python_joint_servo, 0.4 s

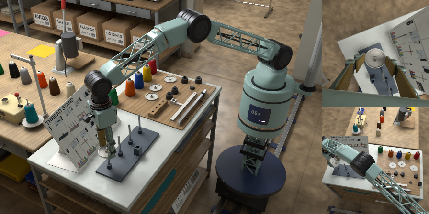R joints 29 59 53 0 68 0, 936 -493 139, 0 0 -100, -47 -88 0, 82. Torso joints 145. Camera 1784 256 1155, -71 -40 -58, -48 88 0
arm.servo_j([0.499, 1.034, 0.934, 0.002, 1.178, -0.006])
arm.gripper.move(0.082)
torso.move(0.145)

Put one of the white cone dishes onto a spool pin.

arm.servo_j([0.499, 1.067, 0.969, 0.002, 1.105, -0.006])
arm.gripper.move(0.072)
